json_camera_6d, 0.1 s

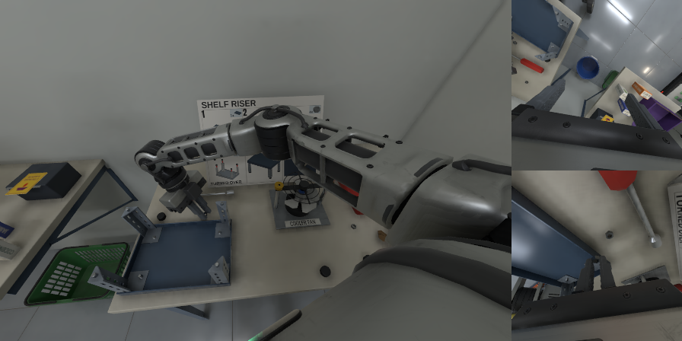R -151 125 504, 38 75 54, 39 -66 64, 12. L -493 35 230, 0 70 71, -90 31 -31, 110. Base. Head -26 46. Camera 499, 0 -70 -72
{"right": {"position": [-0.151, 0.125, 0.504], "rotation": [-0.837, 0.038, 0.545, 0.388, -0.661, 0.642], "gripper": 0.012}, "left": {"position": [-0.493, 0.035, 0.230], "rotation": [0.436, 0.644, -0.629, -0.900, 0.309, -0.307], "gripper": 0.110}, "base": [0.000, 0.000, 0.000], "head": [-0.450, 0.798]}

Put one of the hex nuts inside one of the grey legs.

{"right": {"position": [-0.149, 0.155, 0.470], "rotation": [-0.800, -0.019, 0.600, 0.475, -0.631, 0.613], "gripper": 0.000}, "left": {"position": [-0.493, 0.035, 0.230], "rotation": [0.436, 0.644, -0.629, -0.900, 0.309, -0.307], "gripper": 0.110}, "base": [0.000, 0.000, 0.000], "head": [-0.452, 0.796]}
